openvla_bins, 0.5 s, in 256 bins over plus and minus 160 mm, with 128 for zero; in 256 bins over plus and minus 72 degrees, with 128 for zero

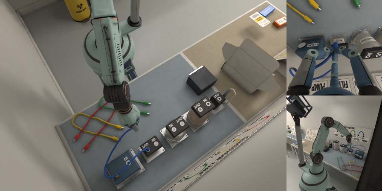R -40 138 834, 20 59 78, 98 -5 -21, 3, tips 0 -11 146, 6 3 144, -8 6 146. Base. Camera 991, -2 -41 -91

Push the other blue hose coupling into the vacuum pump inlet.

109 191 70 103 90 113 0 128 128 128 128 128 128 128 128 128 128 128 128
